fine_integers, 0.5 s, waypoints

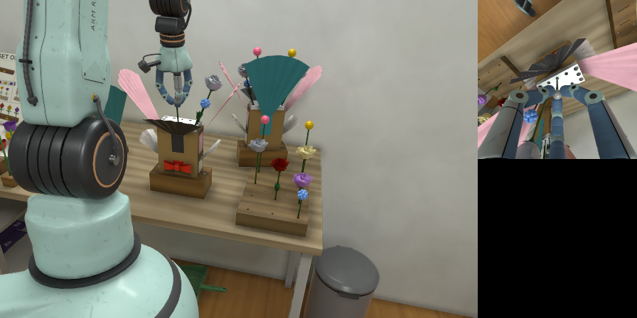R 379 -216 251, 9 -6 -99, 100 1 9, 10, tips 0 -13 146, 11 7 146, -11 6 146. Base. Camera -524 -73 570, 83 -31 -47, -31 -95 7
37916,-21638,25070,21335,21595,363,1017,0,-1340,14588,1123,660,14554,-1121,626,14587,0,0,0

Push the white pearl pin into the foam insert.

38221,-21792,22508,21492,21586,229,0,0,156,13791,-677,-440,13352,681,-575,13384,-22,-33,2
